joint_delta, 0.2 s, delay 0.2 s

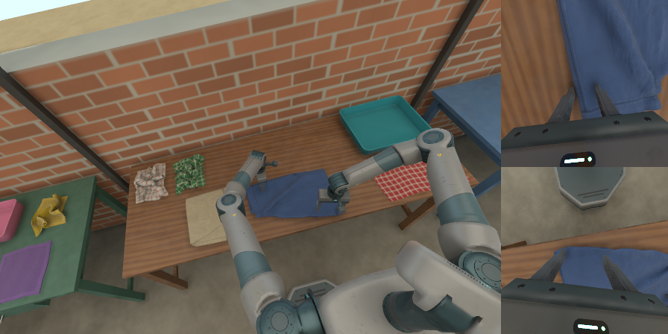R joints 88 29 -119 115 -106 64 -72, 493 -125 81, 0 0 -100, 31 95 0, 90. L joints 71 15 -93 49 -99 72 -54, 753 158 21, 0 0 -100, -100 -1 0, 49. Torso joints 792. Base. Camera 88 235 1198, 56 -3 -83, -22 -97 -11

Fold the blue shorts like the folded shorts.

L500497503488504498489485 B500500500
